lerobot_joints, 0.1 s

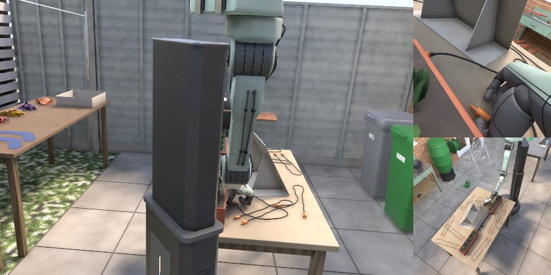R joints -58 14 57 -38 -47 90, 447 443 -2, 3 27 -96, 99 -11 0, 23, tips 22 27 129, 22 85 131, 8 53 89, -13 48 79. Torso joints 831. Base. Camera -527 -732 803, 52 80 -30, 84 -53 5
{"j1.pos": -57.9, "j2.pos": 13.8, "j3.pos": 57.3, "j4.pos": -37.7, "j5.pos": -47.1, "j6.pos": 89.6, "grip.pos": 20, "thumb_x.pos": 21.7, "thumb_y.pos": 27.3, "thumb_z.pos": 128.7, "index_x.pos": 22.3, "index_y.pos": 85.1, "index_z.pos": 130.6, "middle_x.pos": 8.3, "middle_y.pos": 52.7, "middle_z.pos": 89.3, "ring_x.pos": -13.3, "ring_y.pos": 48.3, "ring_z.pos": 79.4, "t1.pos": 830.8, "forward.pos": 0.0, "left.pos": 0.0, "turn_left.pos": 0.0}

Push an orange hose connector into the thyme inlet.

{"j1.pos": -58.8, "j2.pos": 14.7, "j3.pos": 56.1, "j4.pos": -39.5, "j5.pos": -50.1, "j6.pos": 94.4, "grip.pos": 20, "thumb_x.pos": 22.1, "thumb_y.pos": 27.4, "thumb_z.pos": 129.1, "index_x.pos": 22.2, "index_y.pos": 85.2, "index_z.pos": 130.2, "middle_x.pos": 8.3, "middle_y.pos": 52.7, "middle_z.pos": 89.4, "ring_x.pos": -13.3, "ring_y.pos": 49.0, "ring_z.pos": 79.1, "t1.pos": 830.8, "forward.pos": 0.0, "left.pos": 0.0, "turn_left.pos": 0.0}
